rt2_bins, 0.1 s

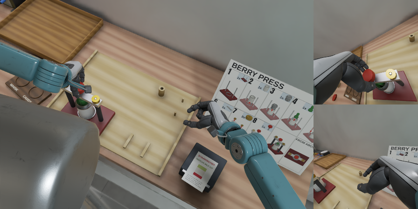R 468 -101 225, -15 73 -67, 98 19 0, 15, tips 15 25 125, 15 68 126, 7 44 74. L 394 262 199, 0 0 -100, -88 -48 0, 46, tips 15 -16 125, 21 -77 126, 4 -76 125. Camera 50 -179 960, 47 21 -86, 49 -87 5

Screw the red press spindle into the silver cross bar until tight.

0 128 128 128 128 128 128 214 128 128 128 128 128 128 128 128 128 128 128 128 127 127 153 162 128 127 128 128 129 128 128 129 128
